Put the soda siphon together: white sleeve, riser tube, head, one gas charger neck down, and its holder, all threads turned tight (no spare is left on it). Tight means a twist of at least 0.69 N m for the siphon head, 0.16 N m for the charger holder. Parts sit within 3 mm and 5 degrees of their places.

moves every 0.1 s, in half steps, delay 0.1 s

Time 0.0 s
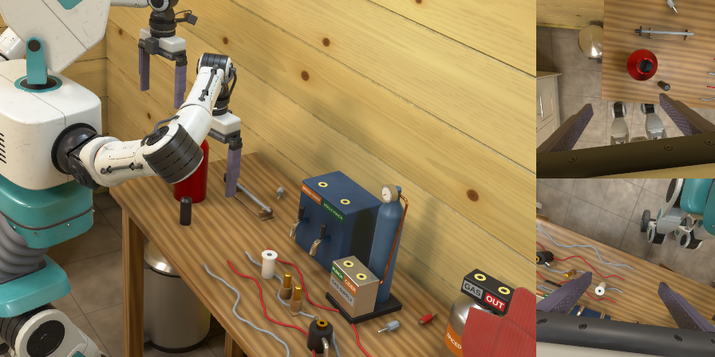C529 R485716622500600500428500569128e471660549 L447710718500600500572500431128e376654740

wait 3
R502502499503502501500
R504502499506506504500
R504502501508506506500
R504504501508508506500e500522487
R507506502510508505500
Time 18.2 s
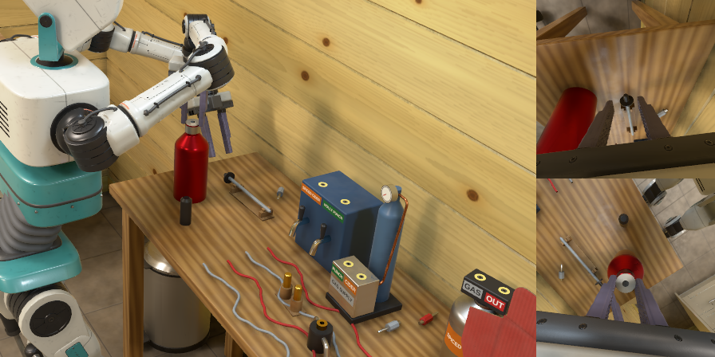C529 R468727719500600500402500519036e482656645 L488764747529587459582500557046e397686764

R500500500500500500497
hold
R500500500500500500497
hold
hold
R500500500500500500523
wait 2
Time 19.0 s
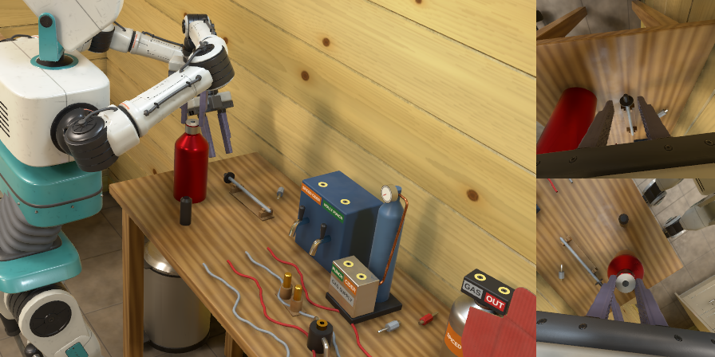C529 R468727719500600500402500519036e482656645 L488764747529587459582500557046e397686764

hold
hold
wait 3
R501476497 L506520492
R505456490500498500516 L513540481
R526468456500494500500 L517552474
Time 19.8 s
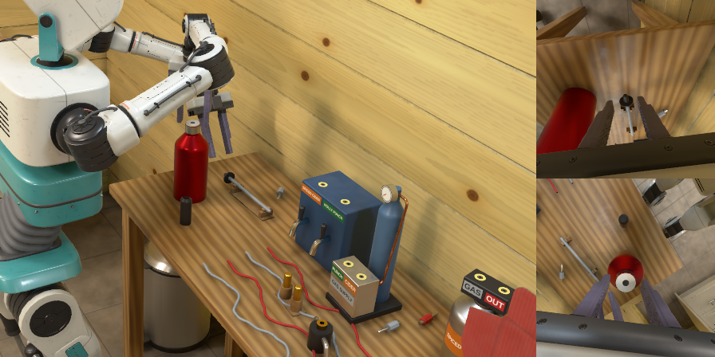C529 R468723718500600500402500518059e482654644 L489767746529587459582500557046e399688763

R545492420500488500500e550488421 L517552474
R561512396501484502500e559494397 L516544478
R564522386498482501500 L511532484
R563526385498480501500 L508520491
R563528385498480501500 L503510495
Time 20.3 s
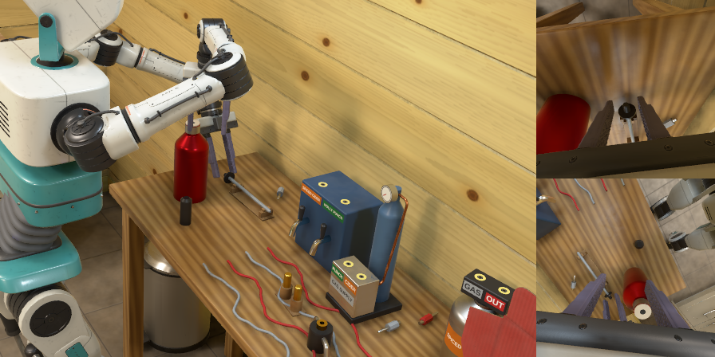C529 R480723697500600501400500507075e493653623 L492777740528587459582500557046e403694759

R565532384498482501500e528524386 L501504497
R563532385498482501500e517524385 L500502500500500500460
R564530386498482501500e507528386
R564532386497482499500e498530391
R564532386497482499500e490534392
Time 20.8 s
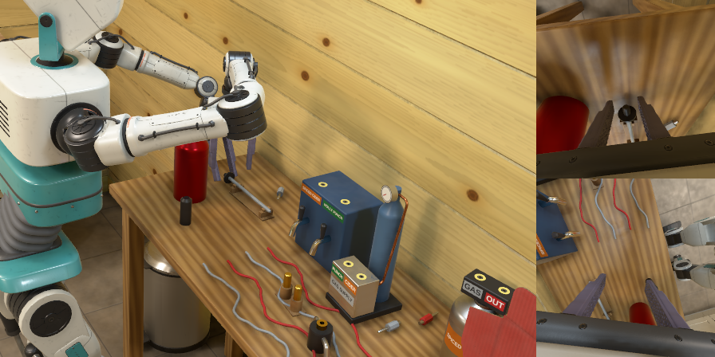C529 R500732663499600501401499488075e500663585 L493779740529586459582500557046e403695758

R564532386498480501500e483540396
R563534385498480501500e474538401
R563534385499482498500e466532410
R564532386499482498500
R564532388497482499500
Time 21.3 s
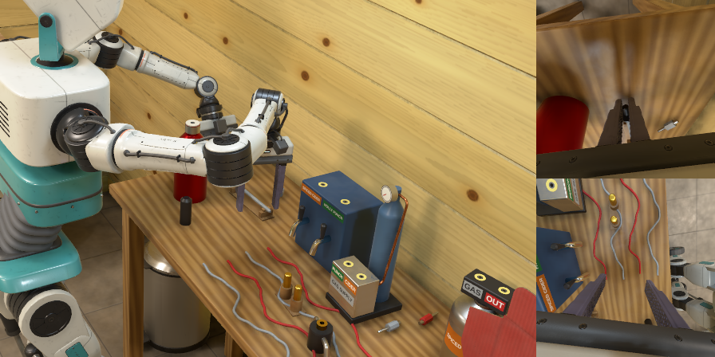C529 R517741632500600501405500470075e492673558 L493779740529586459582500557011e403695759

R564534386498482501500
R564536386500482500500
R564534386499480498500
R564534386497480499500
R564534388497482499500
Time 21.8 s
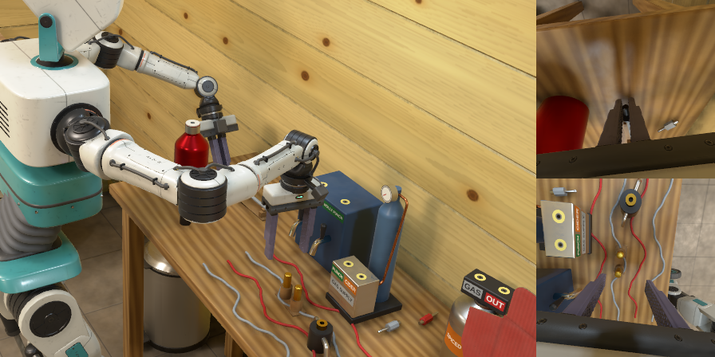C529 R534750601499600501411500454075e483681545 L493779740529586459582500557012e403695759

R563534391499482498500
R555530404499484498500
R547524419499486498500
R536516442499490498500e501496504
R524510463499492498500e502496506
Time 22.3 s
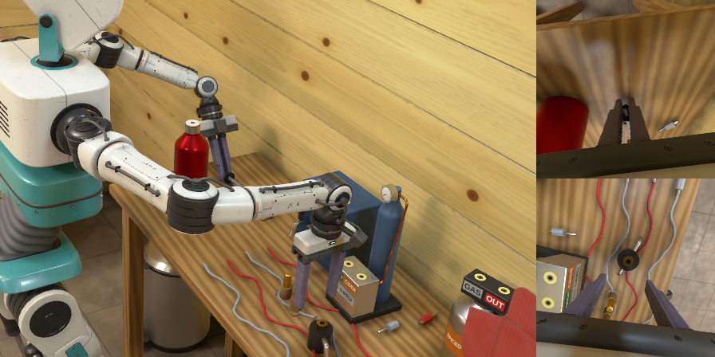C529 R548758576499600501418499442075e481683543 L493779740529586459582500557012e403695759

R513504483e503498503
R504502494e499498503 L500500500
hold
hold
L500476500
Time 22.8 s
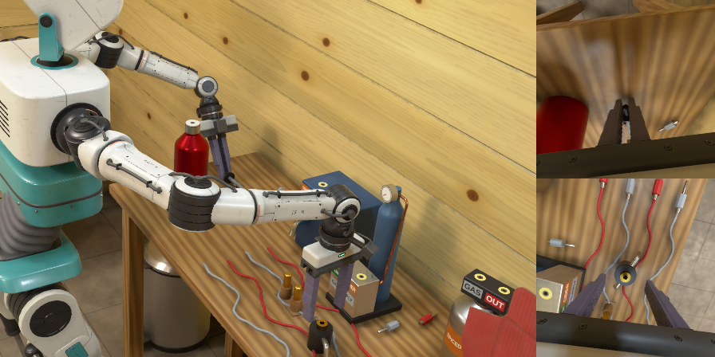C529 R551760571500600500420500440075e482682543 L493779740529587459582500557012e403695758

L500448500503504501500
L496422501508514504500e509448501
L494408500511526507500e523438488
L491398499516538510500
L492394501520546508500
